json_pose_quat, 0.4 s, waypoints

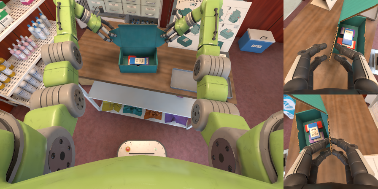R 718 -134 163, 19 64 -74, 96 -29 -1, 0, tips 18 -7 146, 18 6 145, -18 8 146, -18 -4 145. L 733 174 164, 14 -65 -75, -98 -22 0, 19, tips 19 17 147, 18 -18 146, -18 -18 146, -18 18 147. Base. Head 0 63. Camera 99 0 637, 45 0 -89, 0 -100 0
{"right": {"position": [0.718, -0.134, 0.163], "rotation": [0.217, -0.751, -0.555, -0.285], "gripper": 0.000, "thumb": [0.018, -0.007, 0.146], "index": [0.018, 0.006, 0.145], "middle": [-0.018, 0.008, 0.146], "ring": [-0.018, -0.004, 0.145]}, "left": {"position": [0.733, 0.174, 0.164], "rotation": [0.223, 0.729, -0.585, 0.276], "gripper": 0.019, "thumb": [0.019, 0.017, 0.147], "index": [0.018, -0.018, 0.146], "middle": [-0.018, -0.018, 0.146], "ring": [-0.018, 0.018, 0.147]}, "base": [0.000, 0.000, 0.000], "head": [0.000, 1.098]}

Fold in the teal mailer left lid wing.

{"right": {"position": [0.719, -0.135, 0.163], "rotation": [0.217, -0.752, -0.554, -0.285], "thumb": [0.019, 0.020, 0.129], "index": [0.018, -0.027, 0.123], "middle": [-0.018, -0.029, 0.119], "ring": [-0.018, 0.027, 0.124]}, "left": {"position": [0.733, 0.173, 0.163], "gripper": 0.008, "thumb": [0.018, 0.014, 0.147], "index": [0.018, -0.010, 0.147], "middle": [-0.018, -0.010, 0.146], "ring": [-0.018, 0.010, 0.147]}, "head": [0.003, 1.094]}
